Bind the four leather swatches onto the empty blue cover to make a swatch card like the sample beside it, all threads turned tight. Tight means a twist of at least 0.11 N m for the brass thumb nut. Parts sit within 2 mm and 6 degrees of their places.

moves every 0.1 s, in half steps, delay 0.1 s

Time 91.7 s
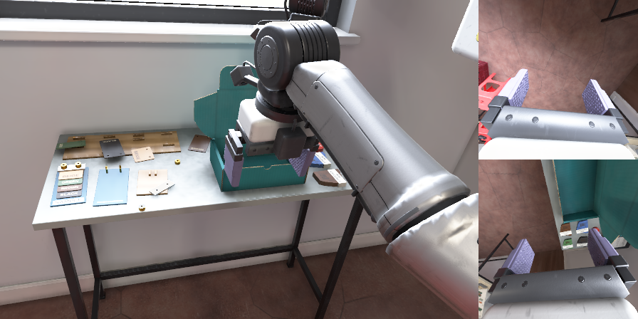C533 R540567448500600500475500597094e572498519 L516570358495599515594500533094e560546284

hold
B500500503
B500500509
B500500518
B500500528
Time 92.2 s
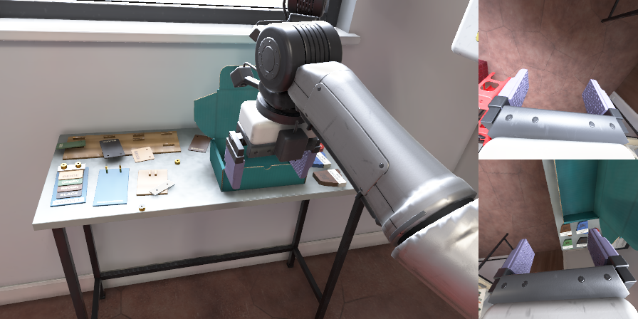C533 R538567446500600500473500596094e568498518 L517570355494599515593500536094e562546282

B500500537
B500500546
B500500554
B500500561
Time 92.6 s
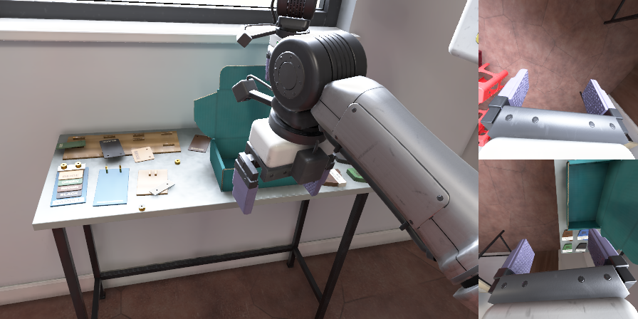C533 R531567435500600500462500593094e556498512 L520570343493599514589500546094e571546277

B500500566
B500500571
B500500576
B500500579
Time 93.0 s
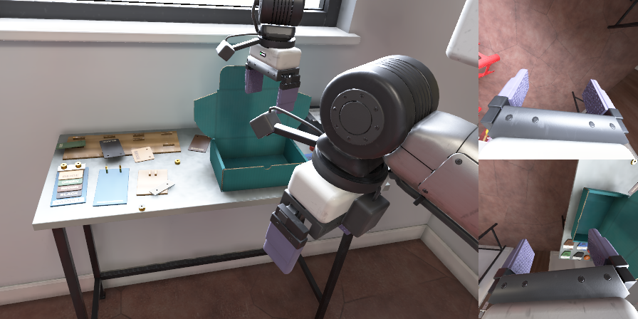C533 R520567412500600500442500581094e524498490 L530570320489599512576500565094e598546266

B500500581
B500500582
B500500583
B500500582
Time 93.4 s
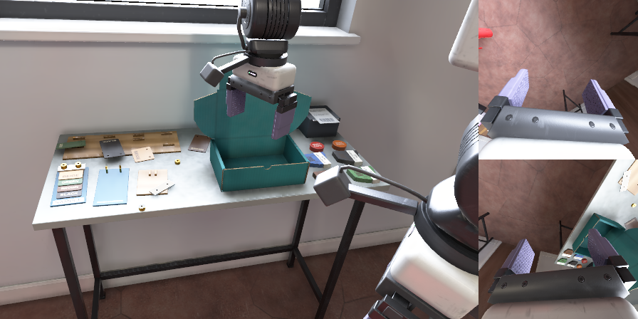C533 R514567385500600500424500565094e499498462 L547570298487599509558500582094e625546262

B500500579
B500500575
B500500570
B500500566
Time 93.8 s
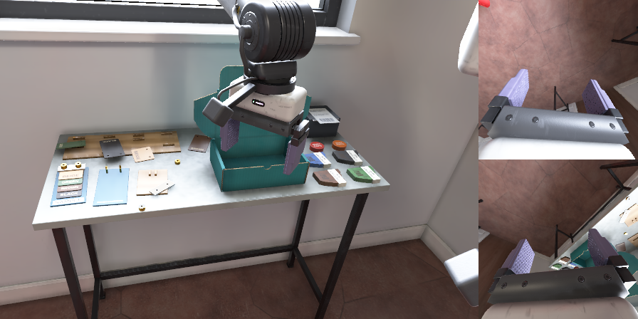C533 R515567362500600500412500548094e486498438 L564570284485599506540500592094e645546264

B500500560
B500500552
B500500543
B500500535
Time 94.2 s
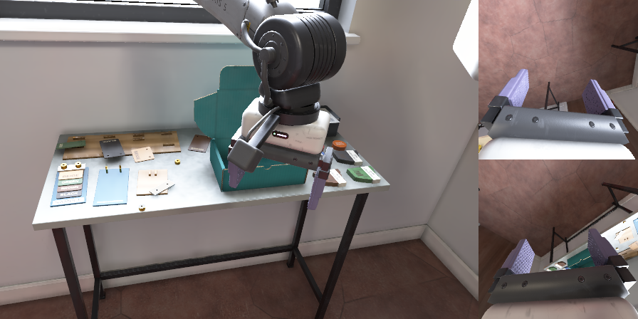C533 R519567342500600500405500531094e476498407 L582570274485599503523500597094e668546270

B500500527
B500500518
B500500508
B496498502
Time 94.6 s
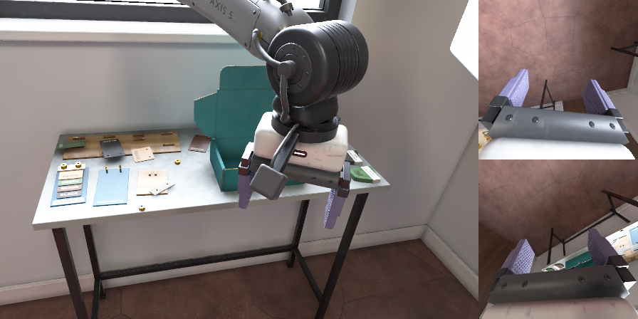C533 R521567335500600500403500526094e475498399 L588570271484599502517500599094e674546273

B489494499
B479488500
B469482500
B460478500
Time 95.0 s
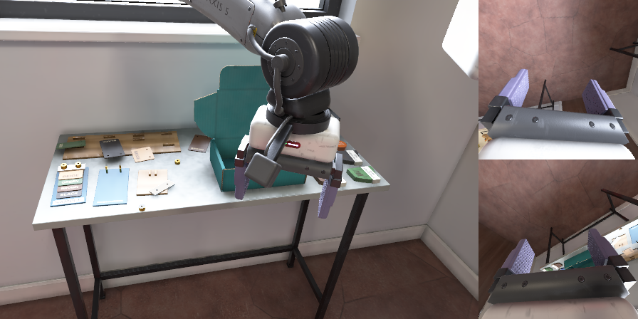C533 R520567342500600500403500526094e474498404 L587570278484599502517500599094e673546278

B453474500
B448471501
B444468501
B442467500
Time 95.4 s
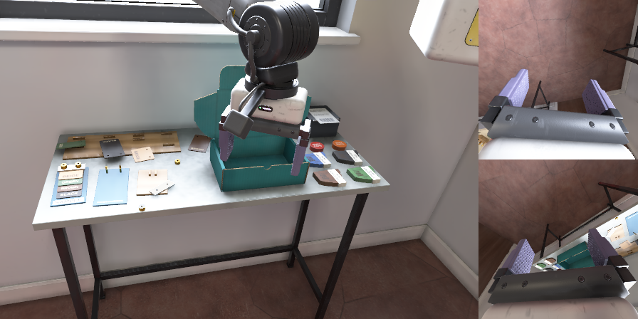C533 R514567365500600500403500525094e468498425 L581570301484599502517500599094e668546299

B441467500
B443468500
B446470501
B450472500
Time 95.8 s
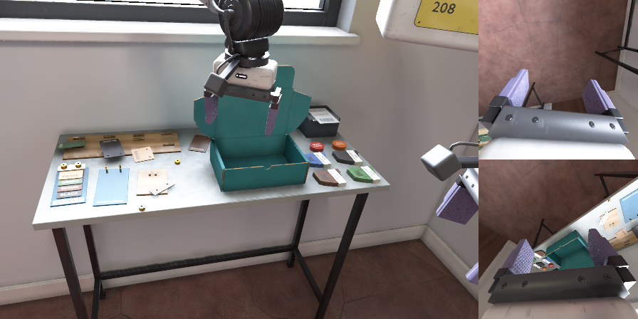C533 R506567396500600500403500525094e459498459 L573570332484599502517500599094e659546334

B456475500
B462479500
B471484500
B480489500
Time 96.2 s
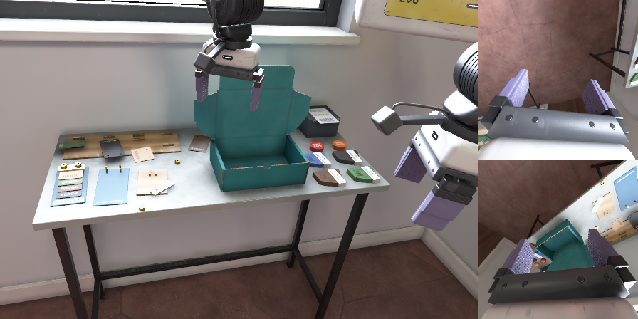C533 R501567413500600500403500525094e455498474 L568570349484599503517500599094e655546349

B490495500
hold
hold
hold
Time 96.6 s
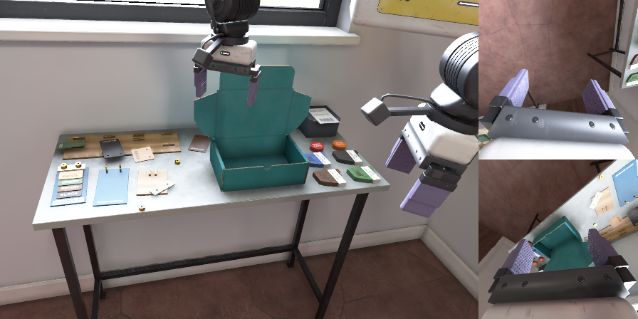C533 R501567417500600500403500525094e454498480 L568570353484599502517500599094e654546355

hold
hold
hold
hold
R500508500e500508500 L500508500e500508500
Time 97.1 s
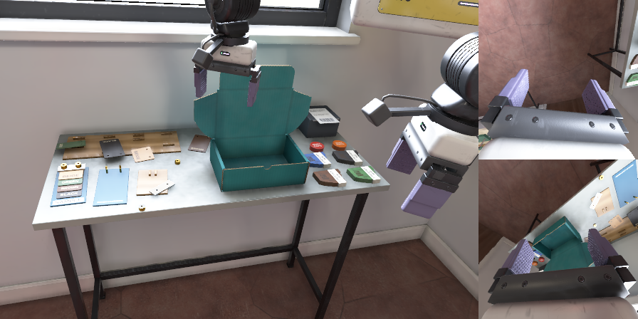C533 R501567417500600500403500525094e454498480 L568570353484599502517500599094e654546355

R500520500e500520500 L500520500e500520500
R500534500e500534500 L500534500e500534500
R500544500e500544500 L500544500e500542500
R500552500e500552500 L500554500e501548502
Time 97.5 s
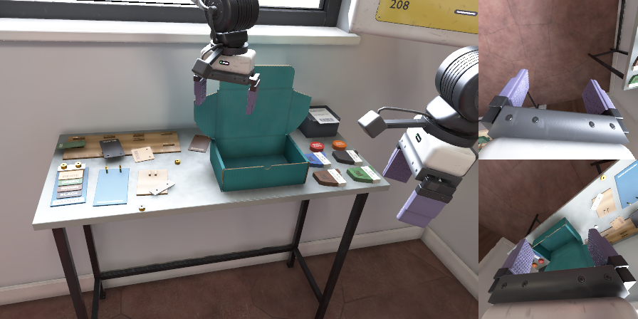C533 R501574417500600500403500525094e454505480 L568577353484599502517500599094e654552355

R500552500e500550500 L500552500e501546502
R500546500e500544500 L500544500e501544502
R500540500e500542500 L500540500e500540500
R500540500e500542500 L500540500e500540500
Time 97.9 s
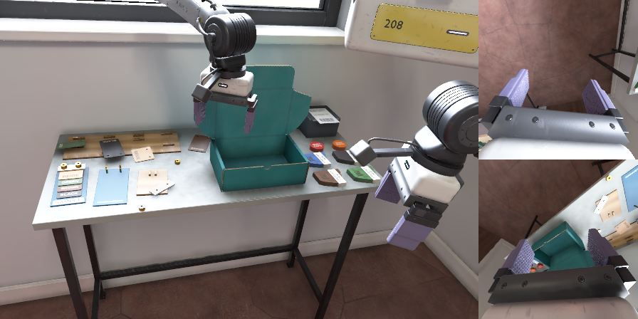C533 R501583417500600500403500525094e454513480 L568586353484599502517500599094e654560355

R501542502e500542500 L500540500e500540500
R500538500e500538500 L500538500e500540500
R500536500e500538500 L500538500e499540498
R500542500e500542500 L500542500e500542500
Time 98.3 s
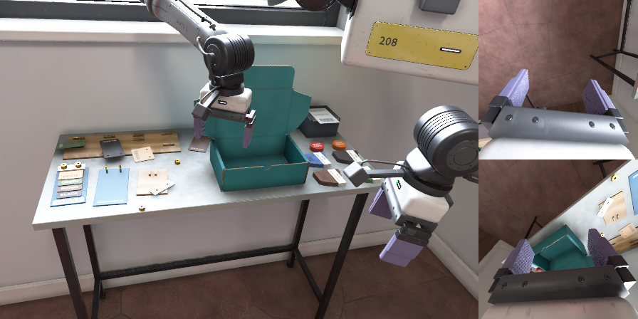C533 R501593417500600500403500525094e454524480 L568596353484599502517500599094e654570355

R500544500e500542500 L500542500e500542500
R500540500e500540500 L501540502e500542500
R500538500e500538500 L500538500e499540498
R500532500e500534500 L500532500e499538498
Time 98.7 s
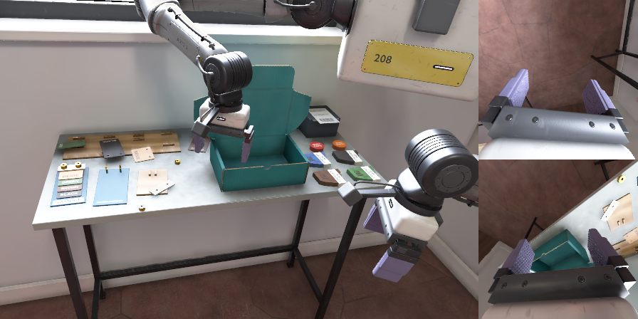C533 R501601417500600500403500525094e454531480 L568603353484599502517500599094e654577355

R499522498e500522500 L500522500e498528496
Le499512498
hold
hold
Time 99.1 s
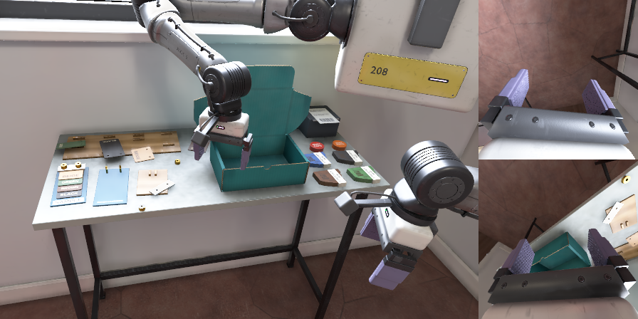C533 R500604417500600500403500525094e454535480 L568607353484599502517500599094e654583355

L502504499
hold
hold
R496502502 L500500500
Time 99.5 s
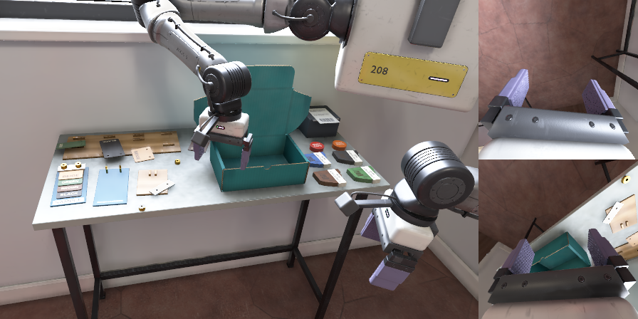C533 R501605417500600500403500525094e454536480 L568607353484599502517500599094e654583355

R486508504500504500500
R470514506503508501500
R451520508503512501500
R434522513502514504500e503428501
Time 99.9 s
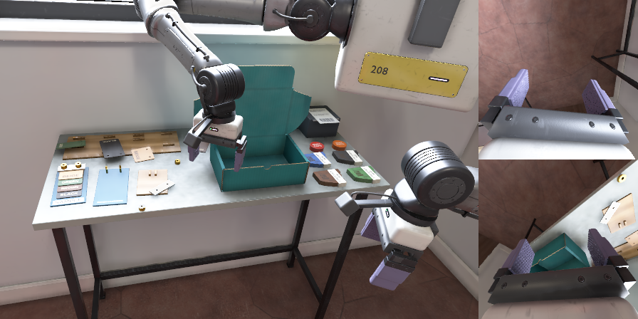C533 R496607418500600501404500529094e454531480 L568607353484599502517500599094e654583355

R415520519499516507500
R398514526496518511500
R383504531496520515500e519398490
R373490535494518518500e525398487
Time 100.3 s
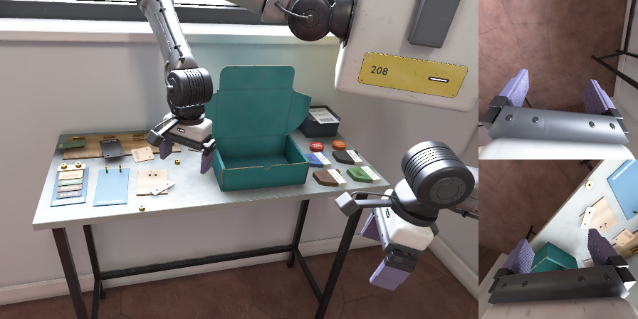C533 R477611423494600500409495541094e455514480 L568607353484599502517500599094e654583355

R371476538493516518500e530402485
R375464538491514519500e533408486
R385454536491512519500e534422483
R404452530493508518500e530436485
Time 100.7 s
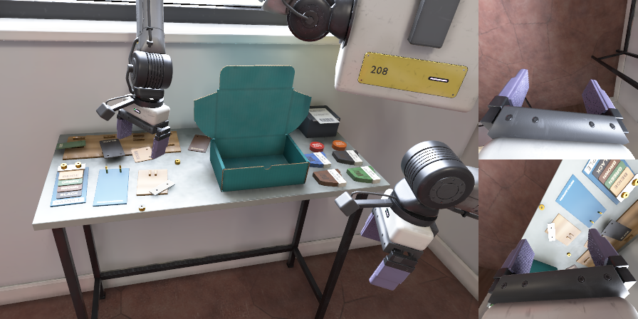C533 R450605431480598496416485552094e462493477 L568607353484599502517500599094e654583355

R427458523494504516500e525452487
R452470516496502511500e517470493
R478486509498502505500e507486497
R494496502
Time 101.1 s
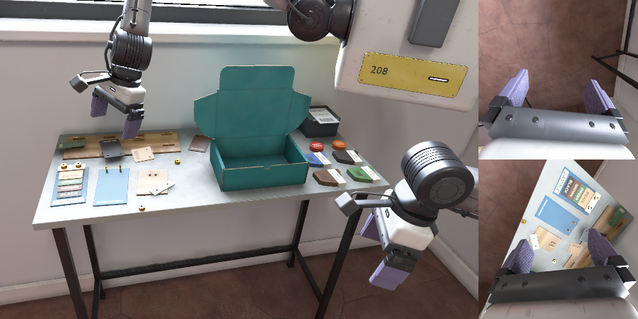C533 R436597435471595492419480555094e467482474 L568607353484599502517500599094e654583355

hold
hold
hold
R498506505497508499476
R496510511495518498500
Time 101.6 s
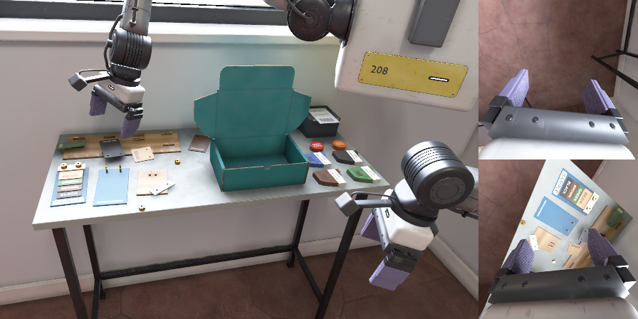C533 R436597435471595492420480556094e467482474 L568607353484599502517500599094e654583355

R492518521491532495500
R487526532488546492500
R481538543483562492500
R480544550482574493500
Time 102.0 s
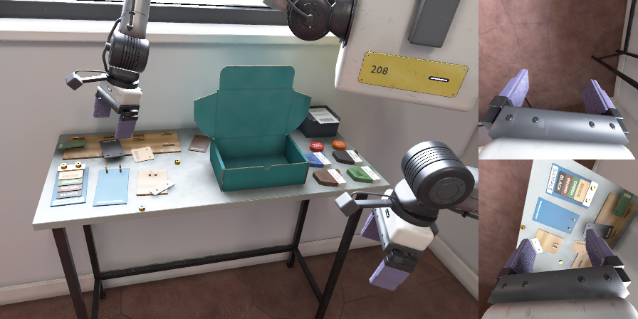C533 R433602441473596493438488577079e465487480 L568607353484599502517500599094e654583355

R478548555482582493500
R478550555480586493500
R478550555480586493500
R478550555481586491500
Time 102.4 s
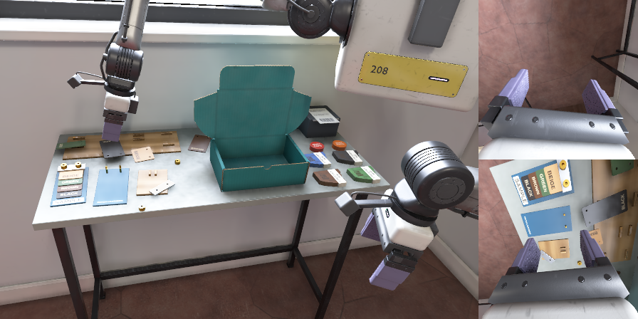C533 R429612452474597495494504600070e462497488 L568607353484599502517500599094e654583355

R478552555480588484500
R481552552480586483500
R483548546482578479500e493544520
R486544543485570476500e496552532
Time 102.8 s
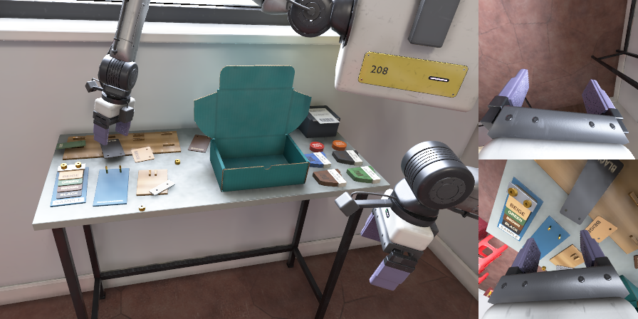C533 R425622462481598495549514586070e460504490 L568607353484599502517500599094e654583355

R489538535489562474500e498552531
R491534530492554475500e498550525
R495526519493540479500e499534513
R497516512494526487500e498522505
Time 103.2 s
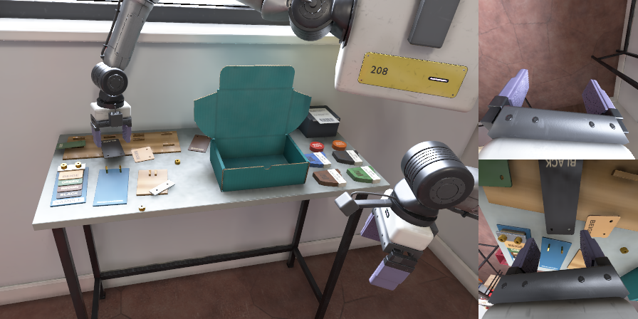C533 R422631471498600491587506549070e460516497 L568607353484599502517500599094e654583355

R499508507497512493500
R499502503
hold
hold
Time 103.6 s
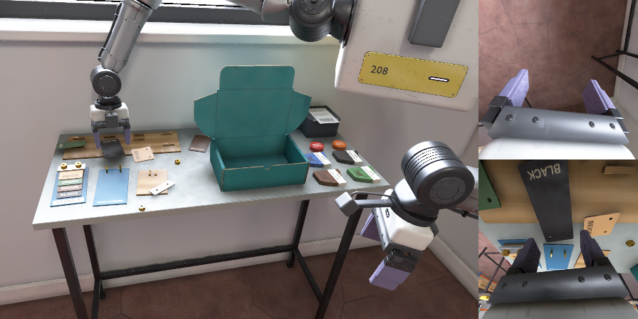C533 R422633472503599489591502542070e460518497 L568607353484599502517500599094e654583355

R500502500
R500508500
R500516500
R499522498502500499500
R499524498
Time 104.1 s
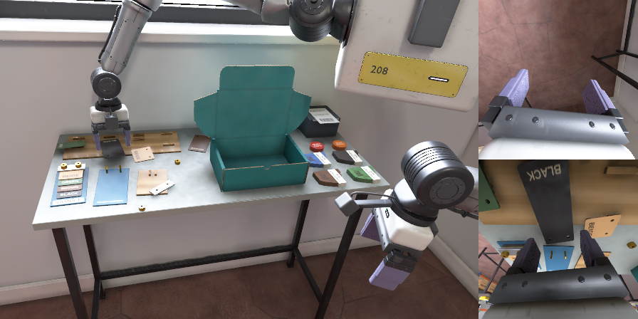C533 R421635472502599489591502542070e459520496 L568607353484599502517500599094e654583355

R498524501
R500520500
R500516500
R500510500
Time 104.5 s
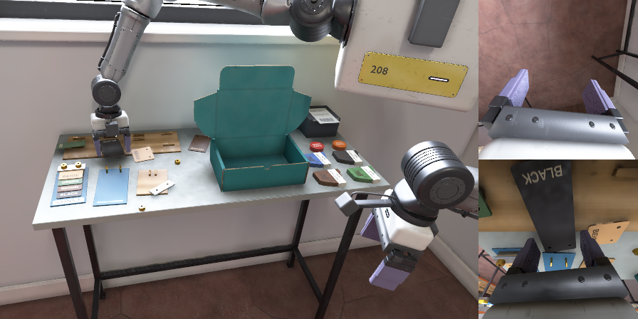C533 R421640472503599490591502542070e458524494 L568607353484599502517500599094e654583355

R500508500
hold
hold
hold
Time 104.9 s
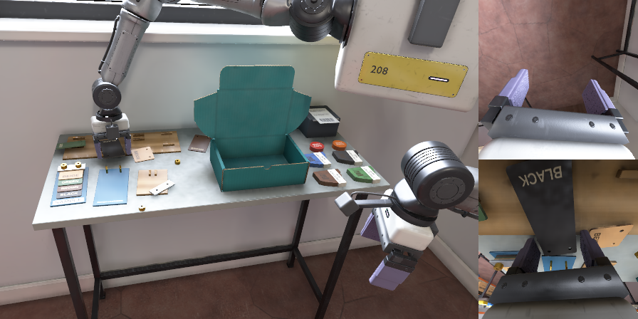C533 R421641472503599490591502542070e458525494 L568607353484599502517500599094e654583355

R500498500501500502475
hold
R500500500
hold
